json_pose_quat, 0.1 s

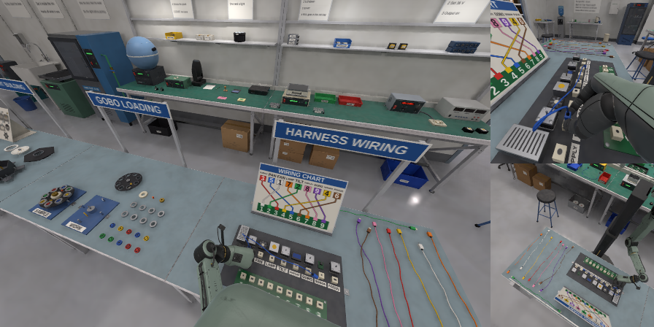R 172 -406 859, -3 -54 -84, -100 2 2, 3, tips 19 40 149, 22 70 150, 8 54 76, -14 52 67. Base. Head -68 42. Camera 61 -77 1740, 27 -69 -67, -93 -37 0
{"arm": {"position": [0.172, -0.406, 0.859], "rotation": [0.208, 0.673, -0.684, 0.190], "gripper": 0.003, "thumb": [0.019, 0.040, 0.149], "index": [0.022, 0.070, 0.150], "middle": [0.008, 0.054, 0.076], "ring": [-0.014, 0.052, 0.067]}, "base": [0.000, 0.000, 0.000], "head": [-1.195, 0.734]}

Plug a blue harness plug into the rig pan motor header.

{"arm": {"position": [0.171, -0.407, 0.858], "gripper": 0.000, "thumb": [0.021, 0.050, 0.146], "index": [0.023, 0.059, 0.147]}, "head": [-1.193, 0.734]}
